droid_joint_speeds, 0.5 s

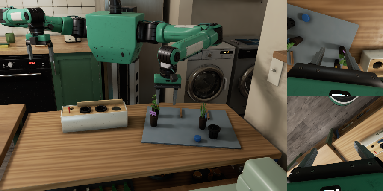R joints 108 50 -92 111 -75 97 -118, 525 -225 271, 0 0 -100, 0 100 0, 110. L joints 106 62 -109 91 -83 85 42, 609 440 159, 1 -1 -100, 25 -97 1, 60. Torso joints 647. Base. Camera 1609 607 643, -88 -24 -41, -27 96 2

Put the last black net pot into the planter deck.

[0.00, 0.00, 0.00, 0.00, 0.00, 0.00, 0.00, 0.00, -0.01, 0.21, -0.01, -0.36, -0.04, 0.04, -0.25, 0.45, 0.001, 0.000, 0.000, 0.000]
